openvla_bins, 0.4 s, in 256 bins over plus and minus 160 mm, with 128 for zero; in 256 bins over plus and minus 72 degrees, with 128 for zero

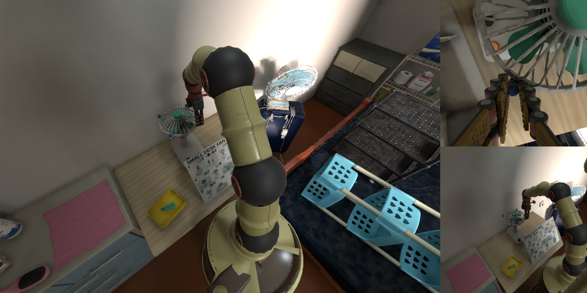R -118 -141 945, 0 58 82, -38 -76 53, 13. Base. Camera 966, 0 -58 -81

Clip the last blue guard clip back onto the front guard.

128 125 126 128 128 128 46 128 128 128
